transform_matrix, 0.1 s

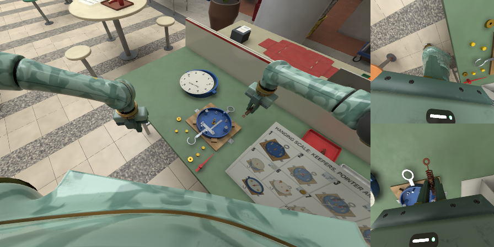R 555 -233 121, 1 0 -100, -65 -76 -1, 14. L 360 250 131, 0 0 -100, 26 -97 0, 0. Base. Head 9 58. Camera 111 11 634, 52 9 -85, 16 -99 0
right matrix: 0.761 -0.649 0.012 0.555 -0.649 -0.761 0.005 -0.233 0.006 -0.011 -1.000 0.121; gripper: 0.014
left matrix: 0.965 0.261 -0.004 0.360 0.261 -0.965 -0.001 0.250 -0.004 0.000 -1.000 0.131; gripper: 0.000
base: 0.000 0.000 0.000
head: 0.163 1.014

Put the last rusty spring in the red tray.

right matrix: 0.761 -0.649 0.008 0.542 -0.649 -0.761 0.003 -0.284 0.004 -0.008 -1.000 0.119; gripper: 0.007
left matrix: 0.965 0.262 -0.003 0.360 0.262 -0.965 0.000 0.250 -0.003 -0.001 -1.000 0.132
head: 0.164 1.013
